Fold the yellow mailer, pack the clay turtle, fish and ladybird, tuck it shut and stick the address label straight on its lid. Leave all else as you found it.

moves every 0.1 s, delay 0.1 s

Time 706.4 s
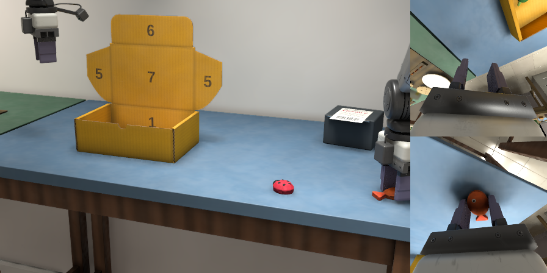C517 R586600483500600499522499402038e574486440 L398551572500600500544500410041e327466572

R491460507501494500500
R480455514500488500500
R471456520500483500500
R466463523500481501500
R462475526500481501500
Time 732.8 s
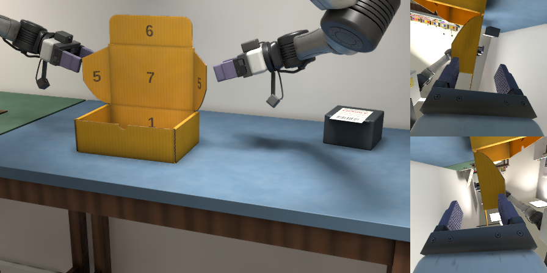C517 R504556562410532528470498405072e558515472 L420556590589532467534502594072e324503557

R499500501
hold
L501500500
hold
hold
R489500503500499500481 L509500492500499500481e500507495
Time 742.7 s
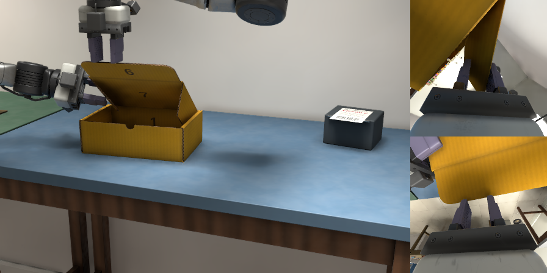C517 R443545531500600500596500471039e523510521 L437568559598518497517418555030e324532524

R501506499500500500540 L500498502500500500490
R504511499500499500533 L500498501500500500490
R507517499500498500500 L500499501500500500478
R509522499500497500500
R509525498500496500500
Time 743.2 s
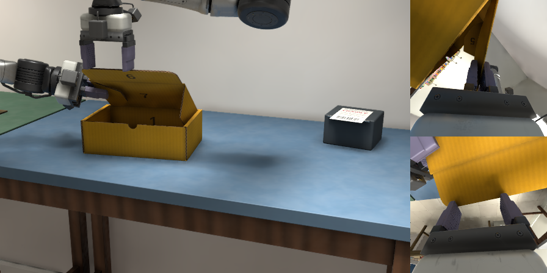C517 R444549530500600500596500472080e525511519 L438567560598518497517418555010e324532525

R507527500 L499499500500501499500
R505528502
R504528505
R504527509
R505524514e499501499 L499499498
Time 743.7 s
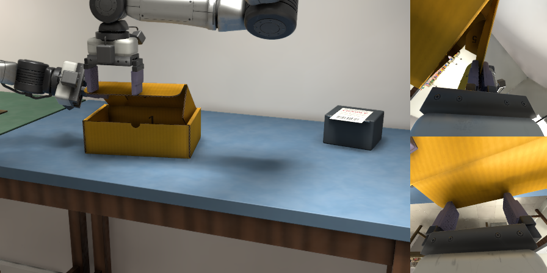C517 R446563530499600500597501476090e527516514 L438568560598518498516418554006e324532525

R506520517 L499499498500502499500
R507516518 L499501497502502498500
R505514516 L499503495505501498500
R502514508 L499507493509501497500
R499514499 L498510492512501496500
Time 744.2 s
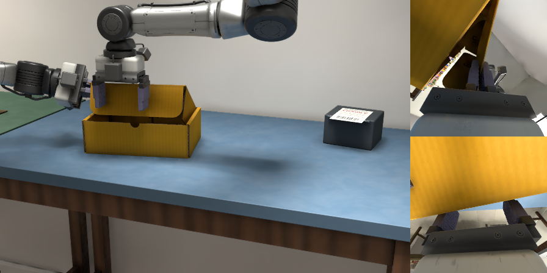C517 R449572537500600499597500476090e527516514 L437568560598517498516415551006e325533523

R498512493 L498513492515501495500
R498506491 L498515492517500495500
R500495491 L499510494512500497500
R503485491
R508478494500500500500 L500500500
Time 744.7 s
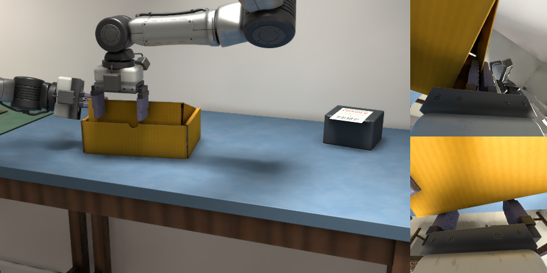C517 R448576534500600499597500476090e526519512 L437574557599511501510405529006e329539511

R512477498
R515481503
R515487509
R515494520e510487504
R515499529e506487506
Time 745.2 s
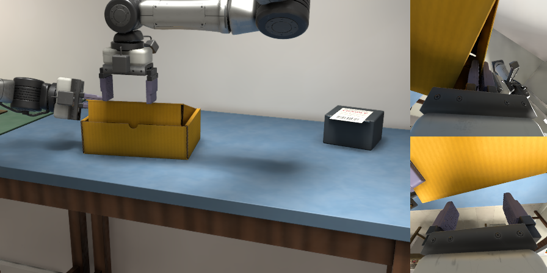C517 R454566534500600499597500476090e533514512 L437574557599511501510405529006e329539511

R513502530e503490506
R510503524
R505508513
R502511504
R500509499
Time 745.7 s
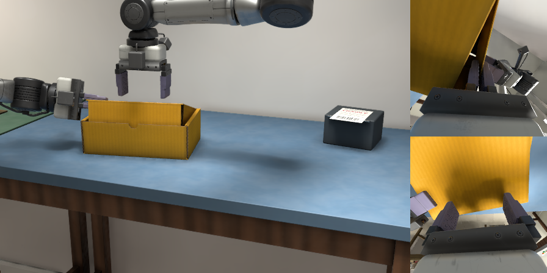C517 R460567546500600499597500476090e534510514 L437574557599511501510405529006e329539511

hold
R500501500
hold
L500500500500500500514
hold
hold
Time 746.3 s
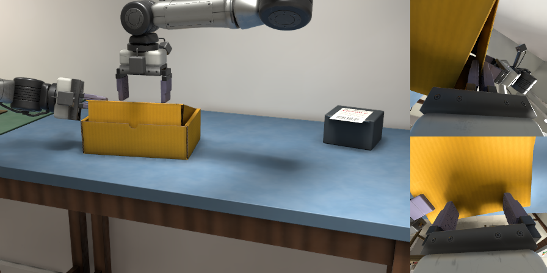C517 R460570547500600499597500476090e534511514 L437574557599511501510405529007e329540511

hold
R500501501 L500499500
R501501504500496500500 L497496501
R503501508500492500500 L491494501
R502501507501493501500 L483494502
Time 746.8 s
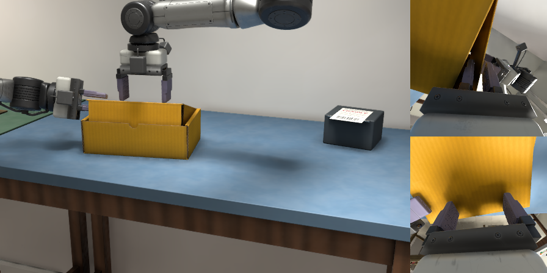C517 R461570547501600499598499479090e533511514 L436573557599511501510405528020e328539511

R501501503 L476495501
L470494500e479487495
L467493500e477485495
R497503499 L471491502
R493507499 L478489503
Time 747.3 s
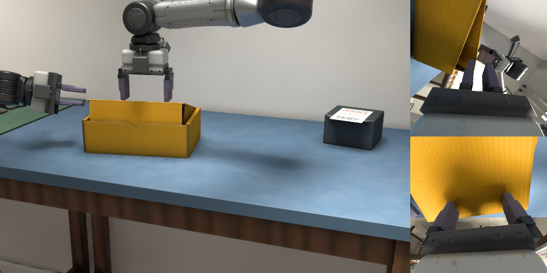C517 R461570549500600499599500484090e534510514 L422570557599511501511405529020e319533509

R490511499 L484487503
R489513499 L486487503
R492514498 L489486504
R496514498 L491485505
R499512498 L494486504
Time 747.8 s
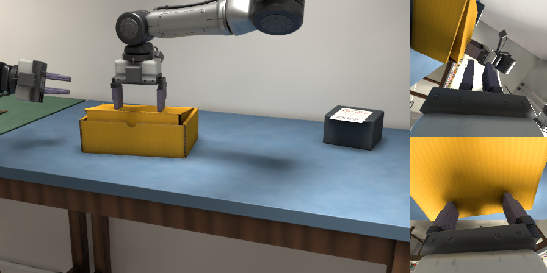C517 R457576548500600499599500484090e530513515 L414563559599511501510405528020e312528508

R500511499 L496488503
R500510499 L498490502
R500508500 L499493502
R500507500 L500495502
R500506500
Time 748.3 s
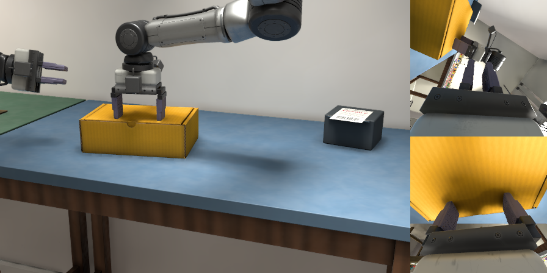C517 R457581548500600500599500484090e529516513 L412558561599511501510405529020e308524510

L500498501
hold
hold
hold
R500487500500500500460e503492505 L504501500502502506506
R501473500500500500460 L507502500503504513500
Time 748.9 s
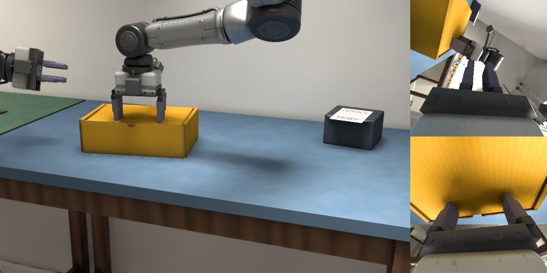C517 R457582548500600500599500484090e528516513 L413557561599511501510405529020e308524510

R506472501500499499460 L507501503504505517500
R512482500501497497500 L506501502504505518500
R519489499502495494460 L506502500504505518500e497468544
R526491499504494492460 L506502501504505518500
R533491500505492491460 L505501502504504518500
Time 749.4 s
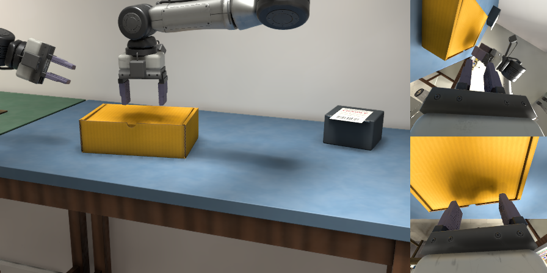C517 R461571547504600501599496488071e533510515 L416558561592538495539410520026e305511529

R537492498505491490463 L505501501504504518500
R540493497505490488500e522481495 L505502500504505519500
R543493498505489487500e522480494 L506503502504505519500
R546493499506488486500e523481490 L506502503504505519500
R547494498506488486500e524481487 L505501502504505519500
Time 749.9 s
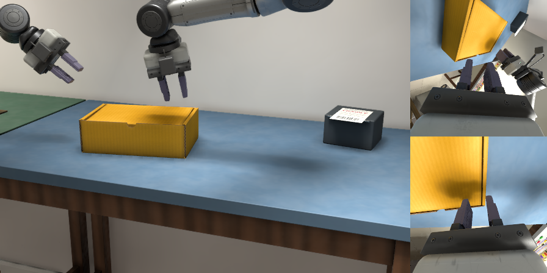C517 R481567547522597513597477503026e544501512 L419559562574567492567427509026e310504543

R546495498506488487500e523481486 L505501502504504519500
R545495498506489487500e522483484 L505501502504504519500
R545496499506489487500e521485482 L505500502504505519500
R543497498506490488500e520485482 L504500502504505519500
R542498498506490488500 L504500502504505518500
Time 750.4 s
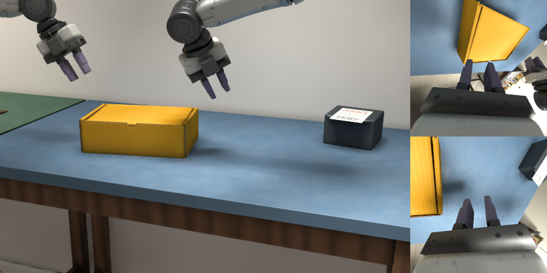C517 R505564546540587530587454519025e556492504 L422559563547588493588453498026e320507551

R542499499506490488500 L505500502504505518500
R542500499505490488500 L505500502504505518500
R542500498506489488500e515489478 L505499502504504518500
R542501498506489488500e515491475 L504499502503504516500
R542501498506489488500e515498468 L503499501503503513500
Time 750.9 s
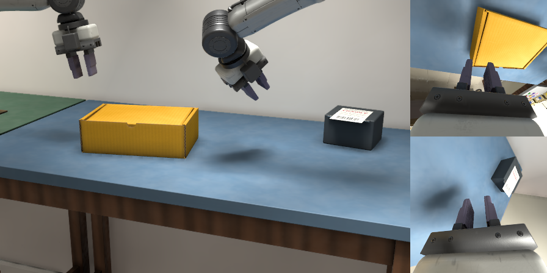C517 R527564545550573547570434528025e565486493 L424559564515599497598485488026e335510560

R542502498506489488500e514502464 L502500501502502509500
R542502498506489487500e512503463 L501499500501502506500
R543502499506489487500
R543503499507488487500e508500469 L500500501
R543503498507488486500e507501470
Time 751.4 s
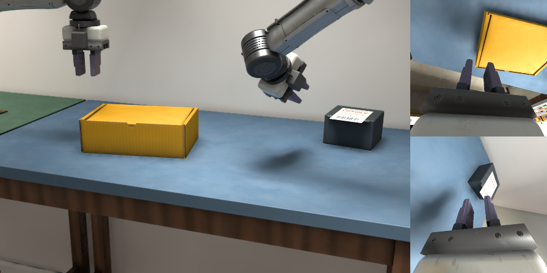C517 R549565544553555565547418532025e572485476 L425558565500600500599500484026e343510564

R542503497506488486500
R538503498506490488500
R533503498505491490500
R524503499504493493500
R515502499502496495500
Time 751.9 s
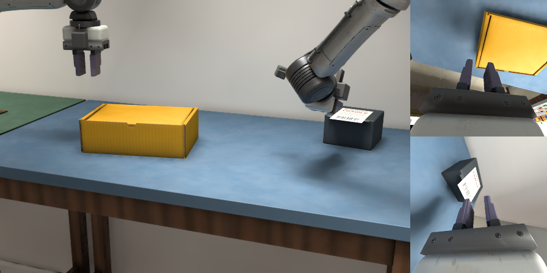C517 R570567544549535580520406529025e574485464 L425558565500600500599500484026e343510564

R507501500501498498500
hold
hold
hold
R500516502507500496500
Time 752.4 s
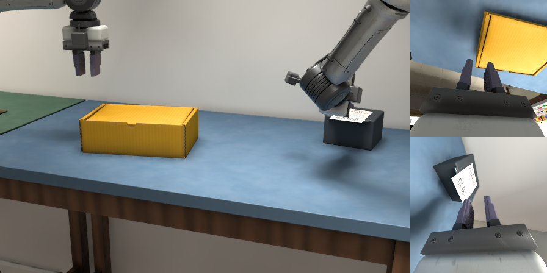C517 R574567543546532583515405528025e574486463 L425558565500600500599500484026e343510564

R500530504513500493500e484536524
R498534505514499492500
R500526507512499493500
R504518508509500495500
R506512510505500497500
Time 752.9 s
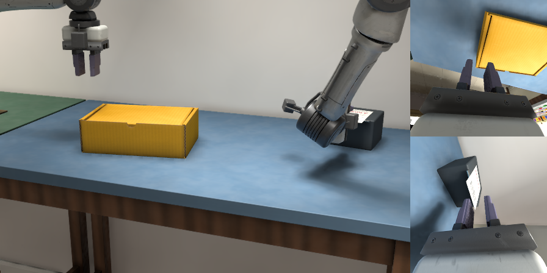C517 R574579545548511587505401510025e567500472 L425558565500600500599500484026e343510564

R507506512502500499500
R507501512
R507500512
R506500511
R504500508
